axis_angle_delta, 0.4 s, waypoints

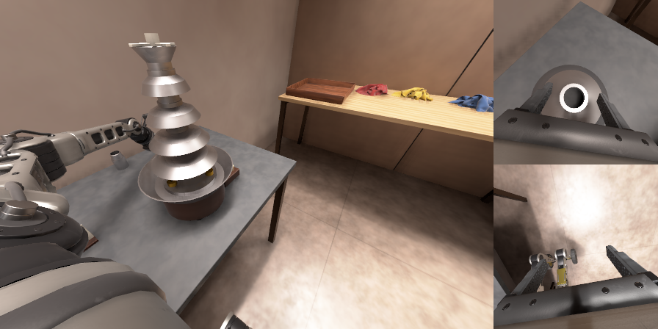R 387 -309 253, 0 0 -100, 0 -100 0, 110. L 475 699 62, 62 19 -76, 29 -96 0, 85. Base. Head 31 38. Camera 114 45 466, 67 41 -61, 52 -85 0

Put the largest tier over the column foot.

left position: 0.1 -0.1 -1.1; rotation: 0.21 0.85 -0.48 0.1
base: 0.0 0.0 0.0
